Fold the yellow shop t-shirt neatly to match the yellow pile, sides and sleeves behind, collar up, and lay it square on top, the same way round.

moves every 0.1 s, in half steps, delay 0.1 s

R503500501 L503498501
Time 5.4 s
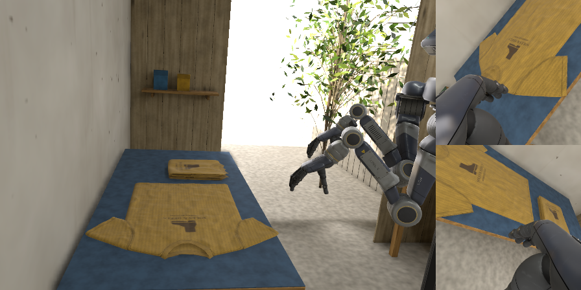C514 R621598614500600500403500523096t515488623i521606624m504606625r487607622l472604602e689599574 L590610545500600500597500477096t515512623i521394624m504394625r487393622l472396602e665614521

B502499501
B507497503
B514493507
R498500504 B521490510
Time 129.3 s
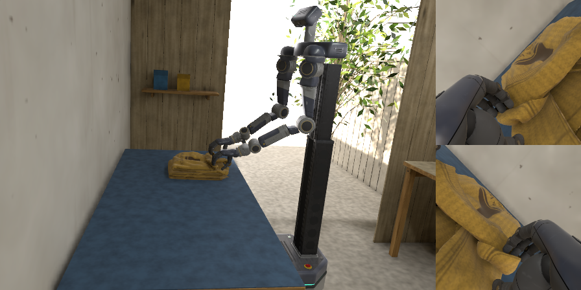C514 R506652784456590494416456469041t515519624i521574625m504574625r487575621l472576610e611583830 L511652728456590494589544490041t515481624i521425625m504425625r487425622l473423609e626583721

L505498504
R506500501
R501494502500500500500 L503494498500500500500
hold
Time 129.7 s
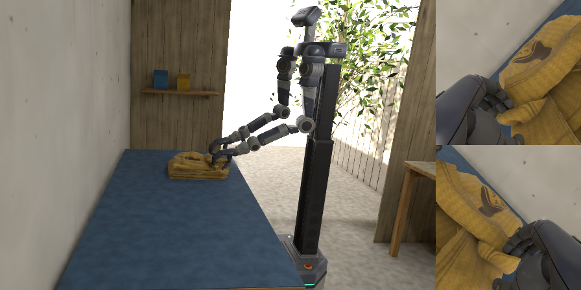C514 R506652784459591495414460468040t515520624i521574625m504574625r487575621l472576610e613583828 L512652728460591495591540491040t515481624i521425625m504426625r487425622l473423609e626583724

hold
R503500501
hold
hold
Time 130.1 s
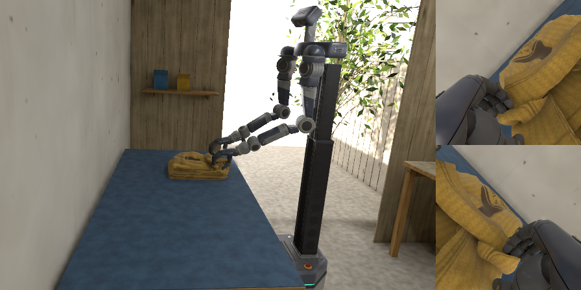C514 R506652784459591495414460468040t515520624i521574625m504574625r487575621l472576610e613583828 L512652728460591495591540491040t515481624i521425625m504426625r487425622l473423609e626583724

hold
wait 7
R499494503501502497500t500492500i500508500m500508500r500507500l500507500 L498492501501500497500t500508500i500492500m500492500r500492500l500493500
R498490501501500494500t500484500i500516500m500516500r500515500l501512500 L497488502501500494500t500516500i500484500m500483500r500485500l500488500e496500524
R497488499500500493500t500477500i500523500m500523500r500522500l501517497 L499488503500500493500t500523500i500479500m500477500r500480500l500483497e495498534
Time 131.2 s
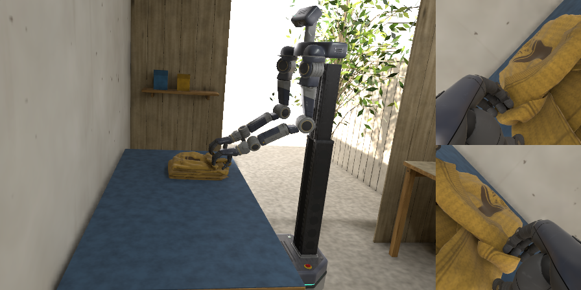C514 R506652785460592495413461469043t515518624i521576625m504576625r487577621l472578610e613583828 L512652728461592495592539491044t515483624i521424625m504424625r487423622l472421609e626583724

R498488501502500492500t500480500i500519500m500520500l501515495 L500488504500502493500t500520500i500481500m500480500r500480500l500485496e494496535
R500490500501498490500t500487500r500511500e487498513 L499490503502500492500e490494532
R499492498501500490500i500504500r500506500l499507497 L500490500502500492500i500495500l500495498
R498492497502500492500l499505497 L499492498501500490500l500497498
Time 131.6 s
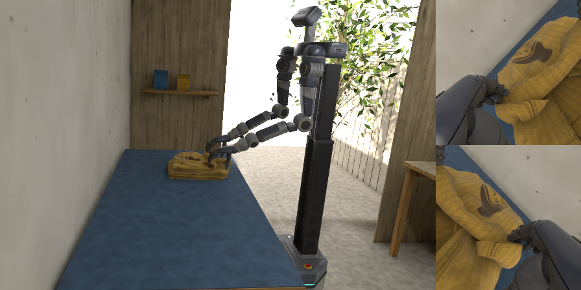C514 R506650785466594496411467468094t515493624i521601626m504601625r487599622l473596606e611583830 L511649729466594496594533491094t515508624i521399625m504399626r487399622l472401605e625582731

R499494498502500492500l499504498 L497496499501500490500l500498499
R498498501501500490500 L498496501502500492500
R499498498501500490500 L498496501500500493500
R499496498502500492500 L497496499500500493500
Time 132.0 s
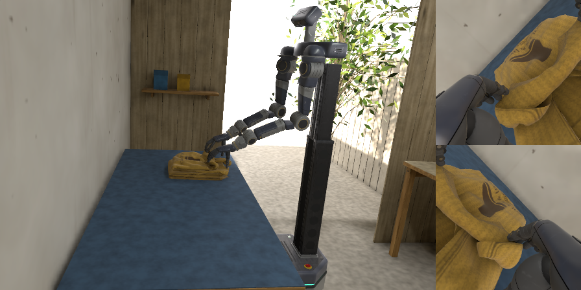C514 R505649784473596497409474468095t515492624i521601626m504602625r487602622l473600605e606582834 L511649729473596497596527491096t515508624i521398625m504398626r487397622l472399604e622581737

R497496499500500493500 L499496498501500490500
R497496499499500491500 L498496501501500490500
R500498500501500490500 L497498499502500492500
R497496499502500492500 L497498499502500492500
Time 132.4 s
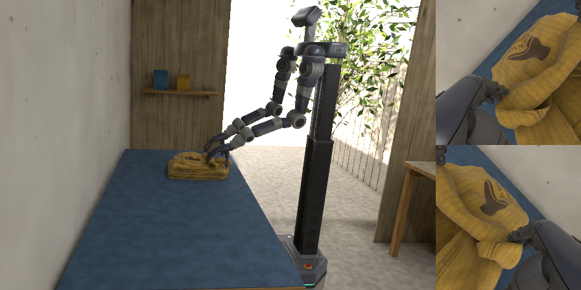C514 R504648784480598497407480468095t515491624i521601626m504602625r487602622l472601604e600581838 L510648729480598498598520491096t515508624i521398625m504398626r487397622l472398604e617579742

R496496498502500492500 L497498499501500490500
R499498498501500490500 L499498498501500490500
R499498498501500490500 L497498499500500493500
L498498501500500496500
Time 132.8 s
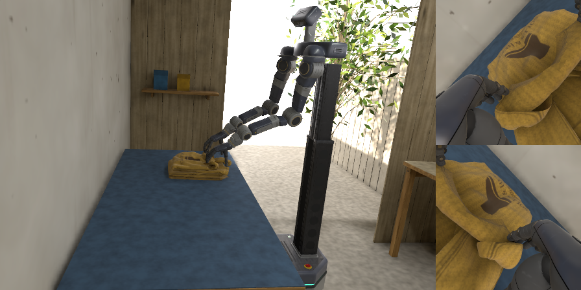C514 R504648784487599498406487467095t515491624i521601626m504602625r487602622l472601604e594579840 L509648729487599499599513491096t515508624i521398625m504398626r487397622l472398604e612577745

R500498500 L502498499501500497500
hold
hold
hold
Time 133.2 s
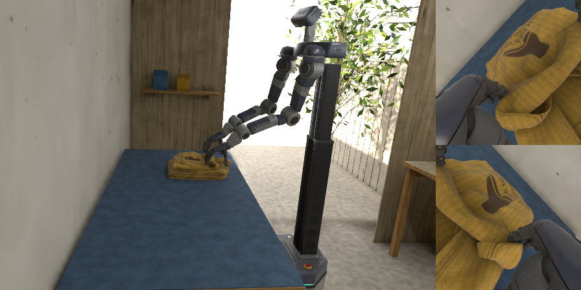C514 R503648784490599499406490467095t515491624i521601626m504602625r487602622l472601604e592579841 L509648729490599499599510491096t515508624i521398625m504398626r487397622l472398604e610577746

hold
hold
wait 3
R502490499 L502490499
R500480500499500498500 L499480498500498500500
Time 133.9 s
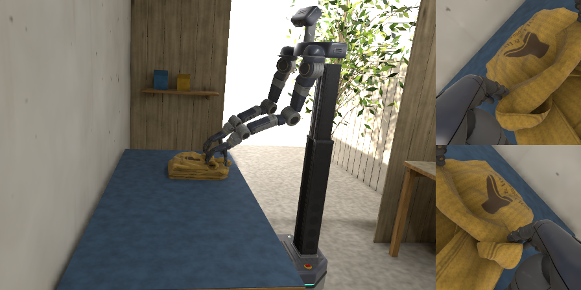C514 R503648784489599499406490467095t515491624i521601626m504602625r487602622l472601604e592579841 L509648729490599499599510491096t515508624i521398625m504398626r487397622l472398604e610577746

R498470501501498497500 L499470498
R496460500e485492517 L498462497501500497500e490490518
R498452501501500497500 L498452497
R500446504500500496500 L502446496500500496500
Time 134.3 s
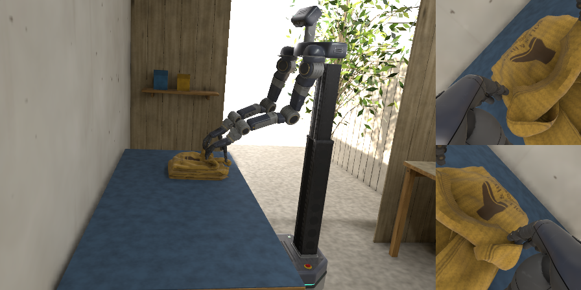C514 R502641784491600499406491467095t515491624i521601626m504602625r487602622l472601604e591578843 L508641728491600499599509492096t515508624i521398625m504398626r487397622l472398604e610576749

R508444505500500496500 L510444496
R512446504502500496500 L514444496501500497500
R518446505502500496500 L518446498501500494500e499492517
R521446508500500496500 L522446498501500494500e500490519
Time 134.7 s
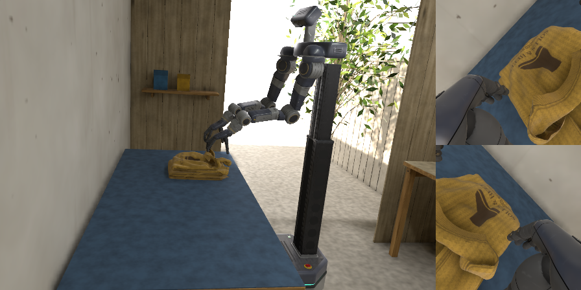C514 R504629785494600499406494467095t515491624i521601626m504602625r487602622l472601604e591577846 L510628727493600499599506492096t515508624i521398625m504398626r487397622l472398604e611575751

R526448512498500494500 L527448497501500494500
R529450512501500494500e507496515 L532450499501500494500
R531456509501500494500 L534456498500500496500
R530462510501500494500 L531464497500500496500
